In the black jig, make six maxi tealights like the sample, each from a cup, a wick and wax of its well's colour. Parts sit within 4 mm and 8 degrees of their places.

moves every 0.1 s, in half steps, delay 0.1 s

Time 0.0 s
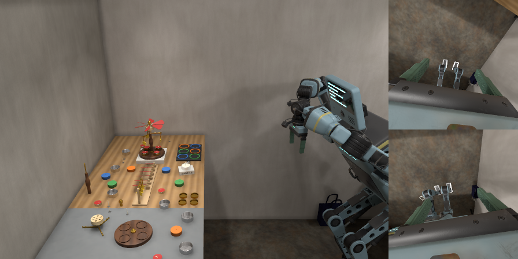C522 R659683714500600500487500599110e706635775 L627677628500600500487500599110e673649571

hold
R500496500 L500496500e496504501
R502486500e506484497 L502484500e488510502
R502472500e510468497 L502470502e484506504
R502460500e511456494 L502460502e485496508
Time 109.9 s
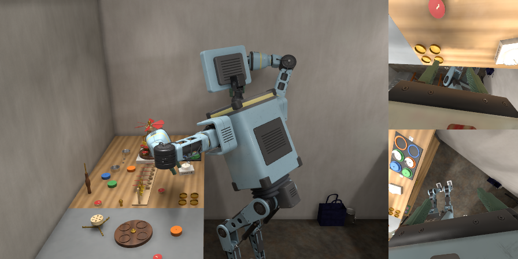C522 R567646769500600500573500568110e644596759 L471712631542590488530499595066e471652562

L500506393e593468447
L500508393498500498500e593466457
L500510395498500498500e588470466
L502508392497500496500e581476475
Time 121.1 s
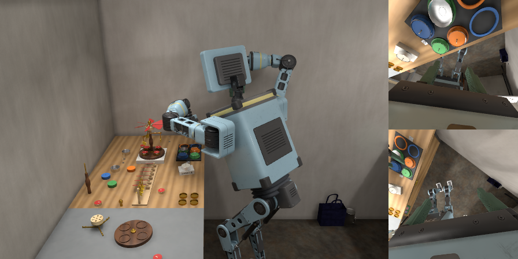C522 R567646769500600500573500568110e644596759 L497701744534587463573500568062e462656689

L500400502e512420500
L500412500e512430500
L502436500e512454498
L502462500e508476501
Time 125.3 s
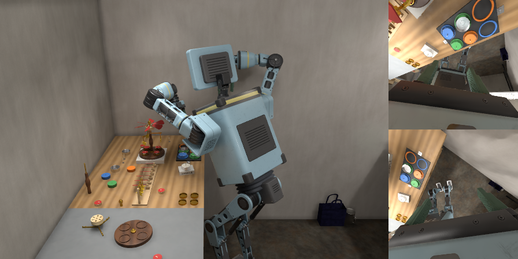C522 R549646780500600500574500567110e626596770 L474681736531588465575500566070e435625679

L476506396507504507500e462482399
L474506395507506507500e465490394
L472508397507506507500e467506394
L468510398507506505500e465530390
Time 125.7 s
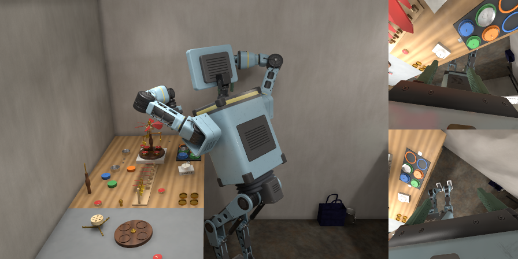C522 R549646780500600500574500567110e626596770 L469683713525592469578500563070e427623656

L466512398507506505500e470538387
L462512399507506507500
L458514401507506507500
L449518405507506507500
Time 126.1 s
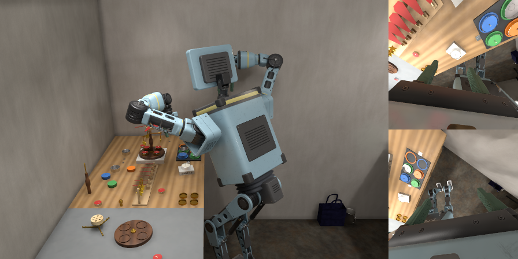C522 R549646780500600500574500567110e626596770 L461686691519595474580500560070e423631630

L439520416507504507500
L424528441507504507500
L412534469507506505500
L403538499507506505500
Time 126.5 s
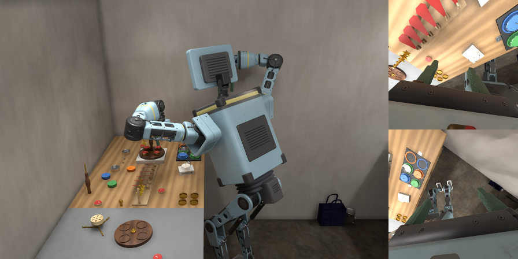C522 R549646780500600500574500567110e626596770 L447691675514597480582500557070e425644609

L398540520507506507500e499512494
L397540528507506509500e495504509
L397540530509506509500e493506517
L395542528509504507500e491508520
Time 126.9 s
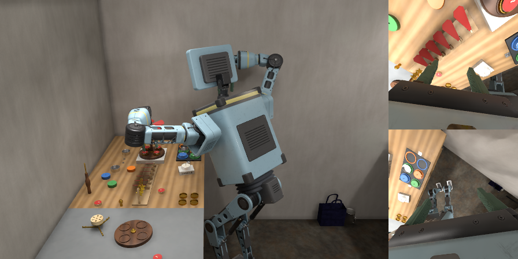C522 R549646780500600500574500567110e626596770 L426700679509599486585500553070e424647610

L395540528509504507500e490502526
L397540530509506507500
L396540532509506507500
L395542530509504507500
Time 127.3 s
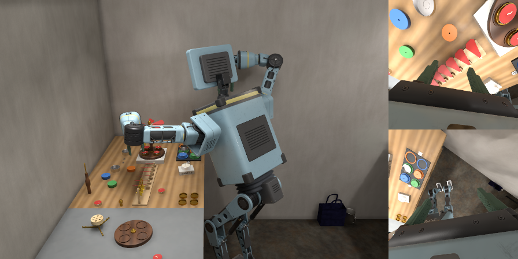C522 R549646780500600500574500567110e626595770 L404708684505600492587499550070e422648616

L397542530509504507500
L399542528509504507500e486506555
L403542527507504507500
L421540524
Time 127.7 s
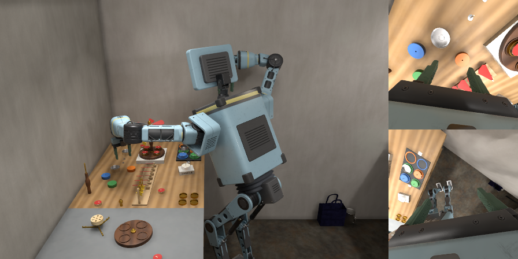C522 R549646780500600500574500567110e626596770 L382718690502600498588499547070e419650627

L442538519503502504500
L467532511
L486524504
L496514503
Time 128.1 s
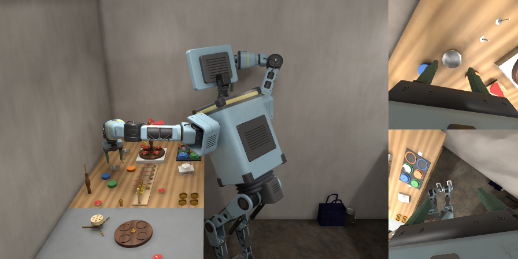C522 R549646780500600500574500567110e626596770 L372725693500600500589500546070e418653633

L498506502
hold
hold
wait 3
L500512500500500500497
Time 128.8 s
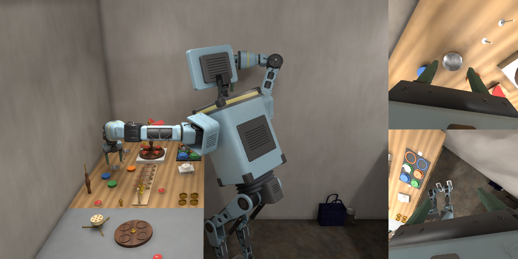C522 R549646780500600500574500567110e626596770 L372726693500600500589500546070e418653634

L500526498500500500496
L499538496500500500497
L500544498
L500532500
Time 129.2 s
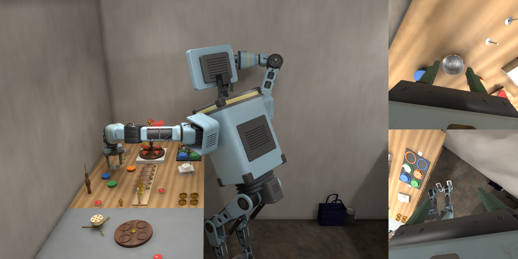C522 R549646780500600500574500567110e626596770 L372734693500600500589500546064e417657635

L500516500
hold
hold
L500500500500500500497
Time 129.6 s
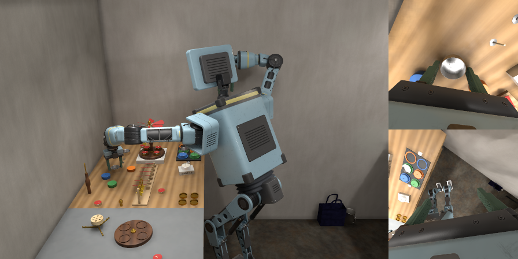C522 R549646780500600500574500567110e626596770 L372736693500600500589500546064e417658635

L500500500500500500496
L500500500500500500497
hold
L500500500500500500497
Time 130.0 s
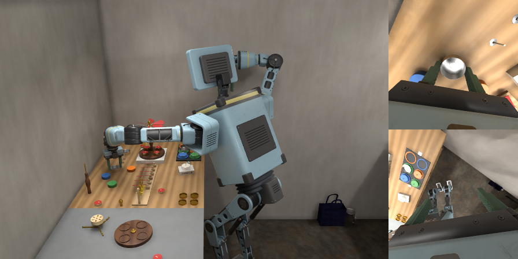C522 R549646780500600500574500567110e626596770 L372736693500600500589500546058e417658635

hold
L500500500500500500497
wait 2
L500488500e499488504
L502470500
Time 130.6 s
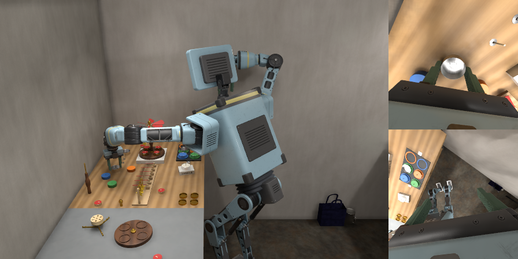C522 R549646780500600500574500567110e626596770 L371735693500600500589500546055e417657635

L512446498
L525430494500498498500
L551432490500492498500
L578448484500488500500
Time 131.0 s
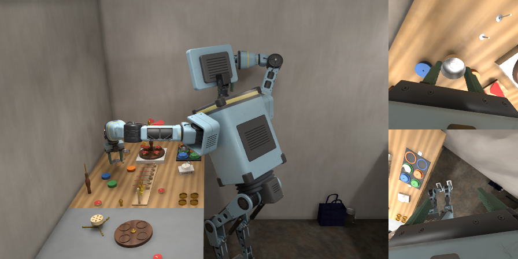C522 R549646780500600500574500567110e626595770 L378722692500600500587500549055e419651628

L594464479500484500500
L602476478500480500500e517492441
L602484482500476498500e515494453
L605486488500474498500
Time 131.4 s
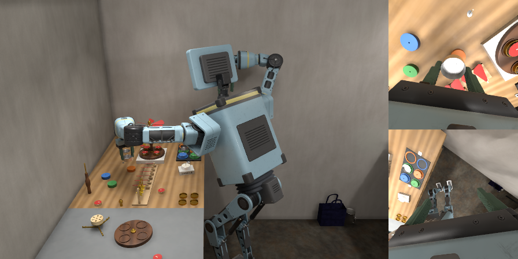C522 R549646780500600500574500567110e626596770 L399715687499600500579500561055e422649614

L606488492500472498500
L607488496500472498500
L606488504500474498500
L605490510500474498500
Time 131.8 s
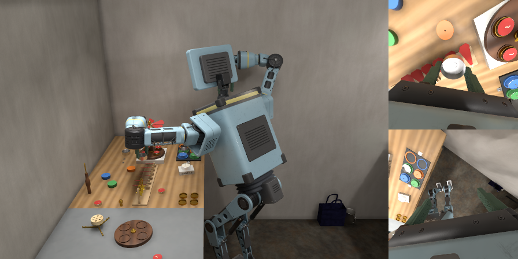C522 R549646780500600500574500567110e626596770 L422713687499600500565500576055e424650610

L606492518500472498500e492480530
L603494525500472498500e489470546
L600496533500474498500
L597498542500474500500
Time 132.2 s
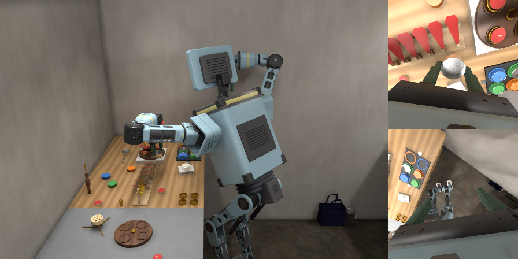C522 R549646780500600500574500567110e626596770 L445711692499600500549500587055e421645619

L595498552500474500500
L590502557500474498500
L583504566500472498500e503470623
L576504573502472498500e515472625
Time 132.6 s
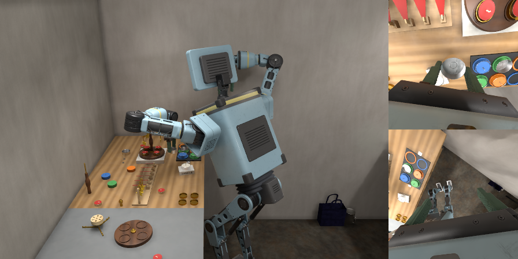C522 R549646780501600500574500567110e626596770 L464711704499600499530501595055e420638645

L571506578502474500500
L565510583500474500500
L560512588500474500500
L552512591502474500500e542500601
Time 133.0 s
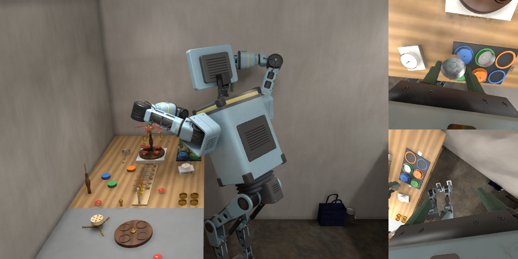C522 R549646780501600500574500567110e626596770 L479713722499600499511501599055e426636671

L547512594502472500500e547500592
L543514597502472500500
L539516597502476500500
L535516598502476500500
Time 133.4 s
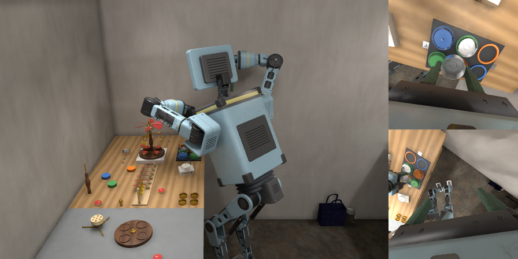C522 R549646780501600500574500567110e626596770 L489716743500600499491501600055e437638691

L531520594502480500500
L528526587502486500500e554524561
L521532570502492500500
L511536547502496502500
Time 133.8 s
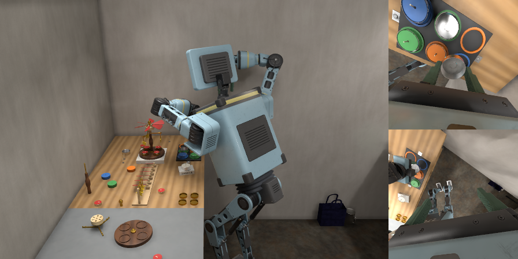C522 R549646780500600500574500567110e626595770 L496722762500600500479501598055e449644705

L504532524
L499524508
L498514500500500500500
L498506500
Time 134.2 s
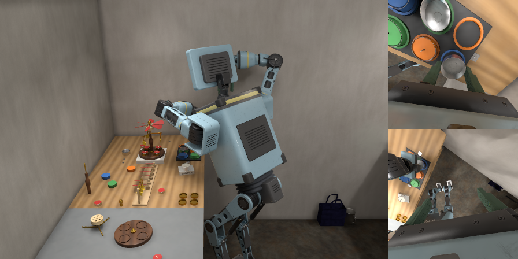C522 R549646780500600500574500567110e626595770 L496727765500600500478500598055e451648707

hold
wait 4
L500508500
L502516500
L502524500
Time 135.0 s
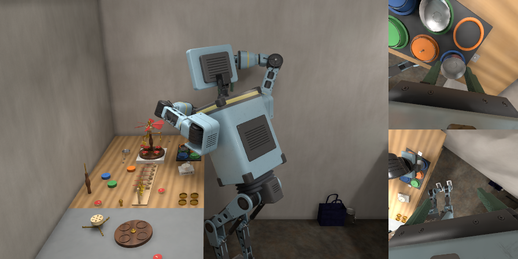C522 R549646780500600500574500567110e626595770 L496729765500600500478500598055e451649708

L502524500
L502520498
L500512500
L500508500
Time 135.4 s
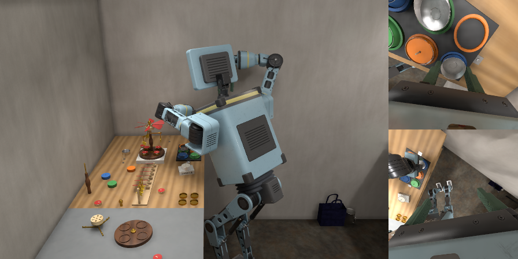C522 R549646780500600500574500567110e626595770 L496733765500600500478500598055e451652708

L500504500500500500511
hold
hold
hold
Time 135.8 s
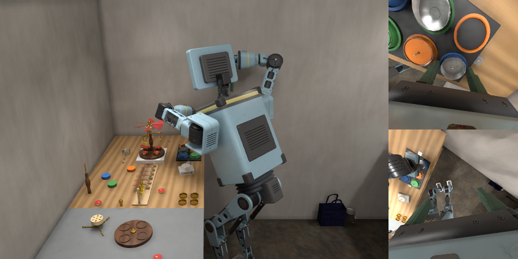C522 R549646780500600500574500567110e626595770 L496734765500600500478500598066e451652708

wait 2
L500486500
L498470500
L486446504500498500500e492466489
L473426508500496498504e485456480
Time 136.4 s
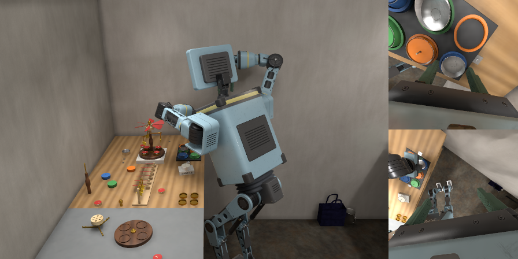C522 R549646780500600500574500567110e626595770 L496729765500600500478500598066e450648707

L452420516501492496500e476462473
L434428520501486494500e473472470
L421434524502480490500
L419440527504476487500
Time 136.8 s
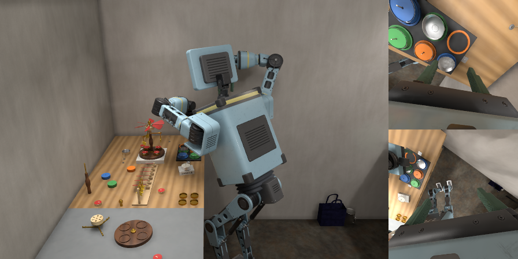C522 R549646780500600500574500567110e626595770 L484713769504600501470500595070e445641701

L413444526504474487500
L415446525506472489500
L413448524508472489500
L410448522508472489500e485490482
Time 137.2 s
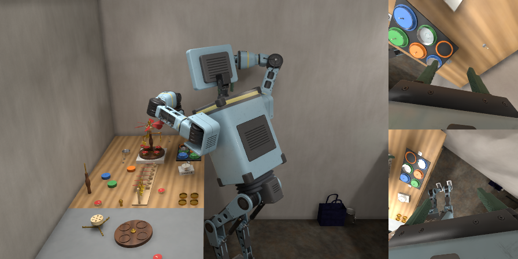C522 R549646780500600500574500567110e626596770 L465700774513599507451500587070e439641695

L408452520508472489500
L406452521508472489500
L405456517508472489500
L401462513509472491500
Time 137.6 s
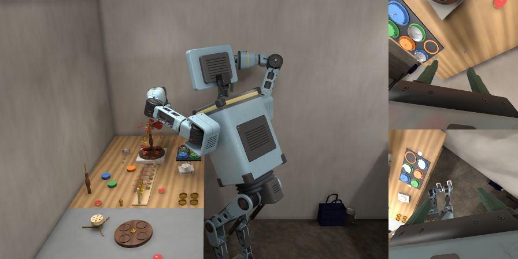C522 R549646780500600500574500567110e626596770 L445689778519597516434500575070e437640692

L398468510511472492500
L398476506511472492500
L394484498511472492500
L396494492513472492500
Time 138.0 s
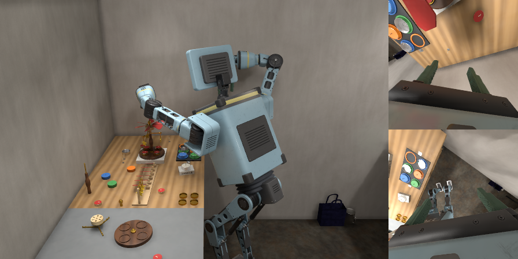C522 R549646780500600500574500567110e626596770 L423683780521594528420501559070e437643693

L396508484513472494500e490512487
L399524473513472494500
L410536465514472496500
L419554458512472496500
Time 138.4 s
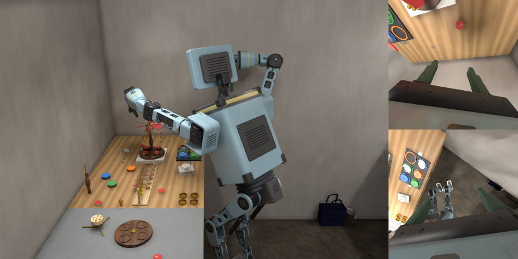C522 R549646780500600500574500567110e626595770 L401686775519589541409500541070e432647687

L430562452514472496500
L441570448514472496500
L453574446514472498500e457536403
L461578445514474498500e466534410
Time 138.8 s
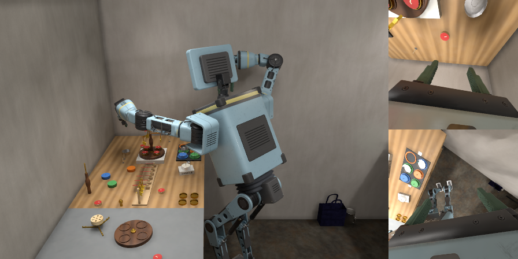C522 R549646780500600500574500567110e626596770 L386700764511584553402500520070e422655668

L467580446512480498500e478536422
L472578450508484499500
L480570461506490499500
L486556474504494499500
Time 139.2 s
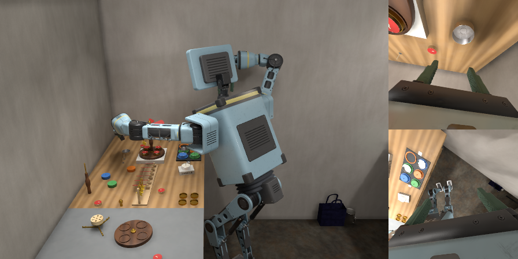C522 R549646780500600500574500567110e626596770 L379717753503579561400500506070e418663655

L494540487
L497526494
L500514498
L500506500
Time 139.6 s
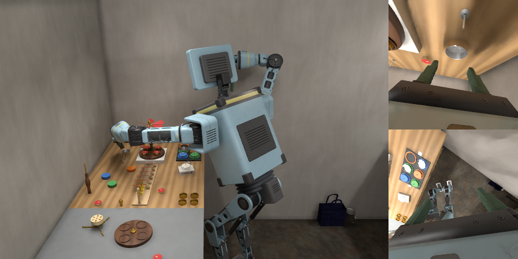C522 R549646780500600500574500567110e626596770 L377725750503579562400500504070e418667653

L500502502
hold
hold
hold
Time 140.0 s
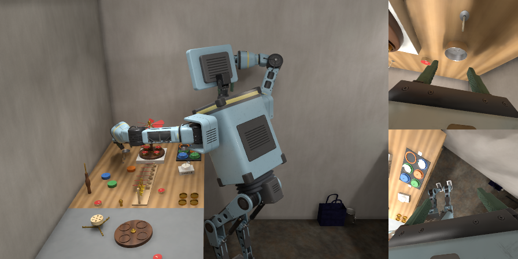C522 R549646780500600500574500567110e626596770 L377725750503579562400500504070e418667654

hold
L500512500500500500497
L500526500
L500540502500500500497
L498546502
L500536500
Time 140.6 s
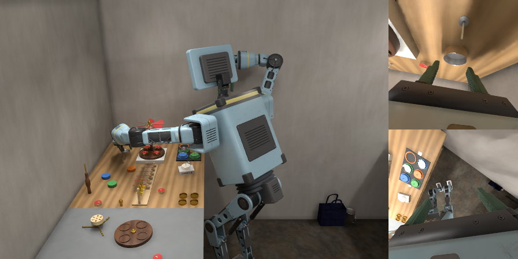C522 R549646780500600500574500567110e626596770 L378732751503579561400500504065e419672656

L500518498
L500504500
hold
L500500500500500500497
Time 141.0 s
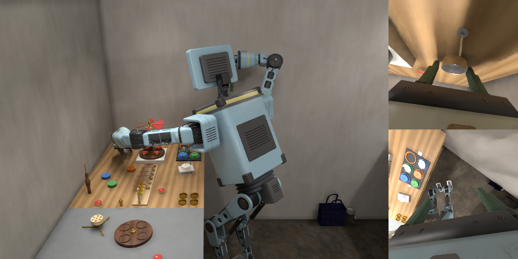C522 R549646780500600500574500567110e626596770 L377736751503579562400500504065e420673656

L500500500500500500496
hold
L500500500500500500497
hold
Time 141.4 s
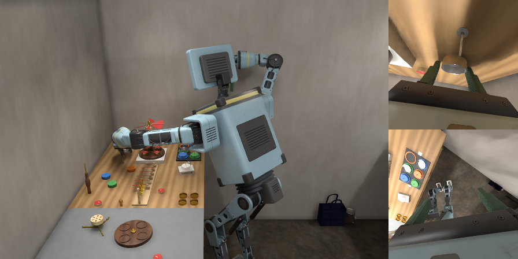C522 R549646780500600500574500567110e626596770 L377736751503579562400500504058e420673656

L500500500500500500497
hold
hold
L500500500500500500497
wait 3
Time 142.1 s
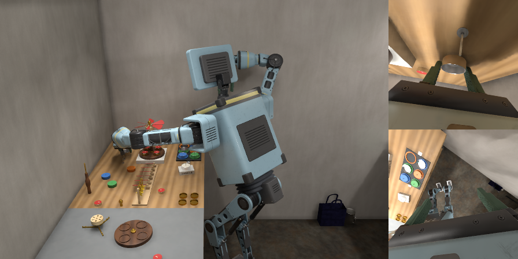C522 R549646780500600500574500567110e626596770 L377736751503579562400500504055e420673656

hold
L500486500
L500468498e495476493
L502442490500504500500
L507424477500510500500
L514432461500522500500
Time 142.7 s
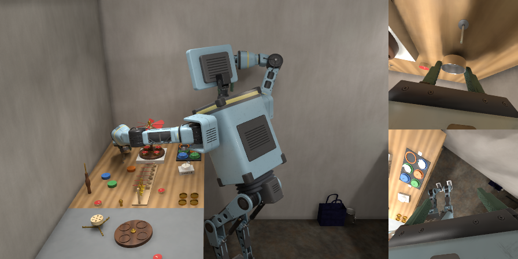C522 R549646780500600500574500567110e626596770 L378726749504579562400500506055e418666651

L516452449500534500500
L516468447500538498500
L517478453500538498500
L517484455500540500500
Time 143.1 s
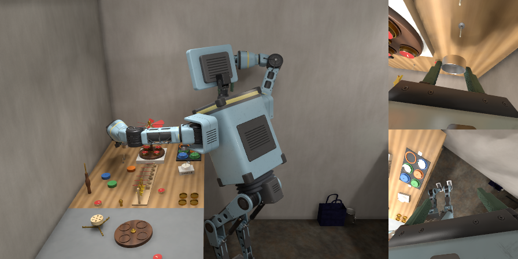C522 R549646780500600500574500567110e626596770 L381716738519579559405500530055e417665644

L518488457500538500500
L516490457500538498500e500492500
L516490459500538498500
L516490461500538500500
